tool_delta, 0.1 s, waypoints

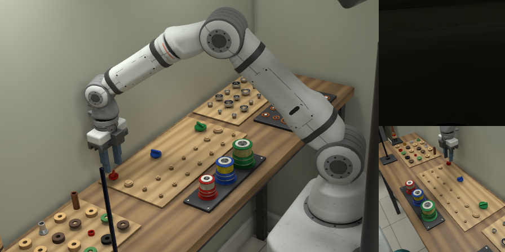R -275 935 1437, 0 100 0, 56 0 83, 36. Camera 994, -3 50 87, 100 7 0

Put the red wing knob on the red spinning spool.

R500501528500501501500
